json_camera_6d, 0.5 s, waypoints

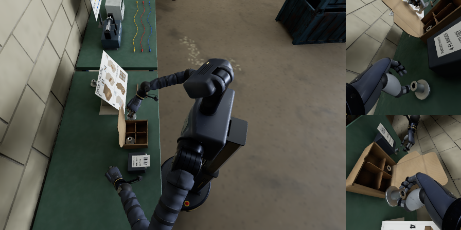R -290 -11 1324, -50 47 73, -26 72 -64, 24, tips 15 27 124, 24 68 125, 6 64 125, -10 42 56, -22 42 51. L -358 365 1153, -40 39 83, 46 87 -18, 33, tips 15 -23 125, 23 -71 125, 7 -71 125, -10 -40 66, -22 -39 59. Base. Camera 1284, 7 -52 -85
{"right": {"position": [-0.290, -0.011, 1.324], "rotation": [0.826, 0.508, 0.245, -0.255, 0.724, -0.641], "gripper": 0.024, "thumb": [0.015, 0.027, 0.124], "index": [0.024, 0.068, 0.125], "middle": [0.006, 0.064, 0.125], "ring": [-0.010, 0.042, 0.056], "little": [-0.022, 0.042, 0.051]}, "left": {"position": [-0.358, 0.365, 1.153], "rotation": [0.792, -0.305, 0.529, 0.458, 0.870, -0.184], "gripper": 0.033, "thumb": [0.015, -0.023, 0.125], "index": [0.023, -0.071, 0.125], "middle": [0.007, -0.071, 0.125], "ring": [-0.010, -0.040, 0.066], "little": [-0.022, -0.039, 0.059]}, "base": [0.000, 0.000, 0.000]}

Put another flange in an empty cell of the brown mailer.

{"right": {"position": [-0.302, 0.049, 1.310], "rotation": [0.868, 0.395, 0.302, -0.111, 0.745, -0.658], "gripper": 0.010, "thumb": [0.017, 0.043, 0.120], "index": [0.022, 0.059, 0.123], "middle": [0.006, 0.059, 0.123], "ring": [-0.010, 0.042, 0.057], "little": [-0.021, 0.042, 0.051]}, "left": {"position": [-0.358, 0.365, 1.154], "rotation": [0.792, -0.305, 0.529, 0.458, 0.870, -0.184], "gripper": 0.033, "thumb": [0.015, -0.023, 0.125], "index": [0.024, -0.071, 0.125], "middle": [0.007, -0.071, 0.125], "ring": [-0.010, -0.040, 0.066], "little": [-0.021, -0.039, 0.059]}, "base": [0.000, 0.000, 0.000]}
